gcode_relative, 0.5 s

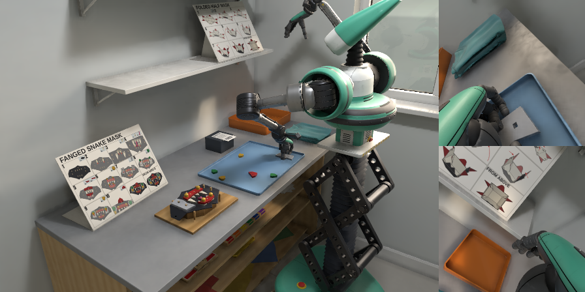R 509 -334 569, 0 0 -100, 99 10 0, 96, tips 15 -12 123, 21 106 124, 4 106 125, -13 107 122, -28 104 102. L 335 -52 0, 0 0 -100, -19 98 0, 24, tips 16 -20 107, 16 -74 107, 6 -44 74, -10 -40 66, -22 -40 59. Base. Camera -637 1414 827, 65 -65 -40, -71 -70 -2

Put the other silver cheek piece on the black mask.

T2 G91 G1 X0.2 Y0.2 Z4.3 A0.0 B0.0 C0.0 S6.7
T2 M100 (thumb) 1.3 -12.1 -3.8
T2 M100 (index) 2.4 13.4 -5.3
T2 M100 (middle) 0.8 -0.1 -2.4
T2 M100 (ring) 0.0 -0.1 -3.0
T2 M100 (little) -0.2 0.0 -1.7
